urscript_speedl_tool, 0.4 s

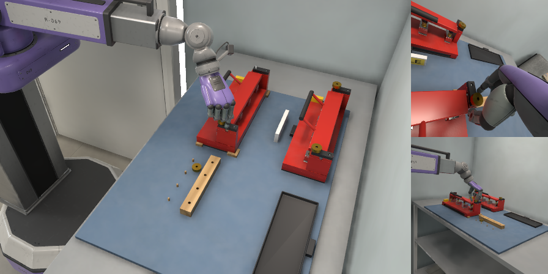R 47 694 792, -2 100 1, 47 1 -88, 16, tips 15 22 122, 16 73 123, 7 33 79, -8 29 70, -18 31 63. Base. Camera 820, 0 69 72, 100 0 0

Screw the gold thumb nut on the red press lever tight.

speedl(in_tool([-0.006, 0.002, 0.000, 0.00, 0.01, -2.03]), a=5)
rq_move(207)
set_thumb([0.000, 0.000, 0.000])
set_index([-0.004, -0.001, 0.000])
set_middle([-0.002, 0.009, 0.010])
set_ring([0.000, 0.003, 0.008])
set_little([-0.001, 0.004, 0.012])
set_base([0.000, -0.001, -0.006])
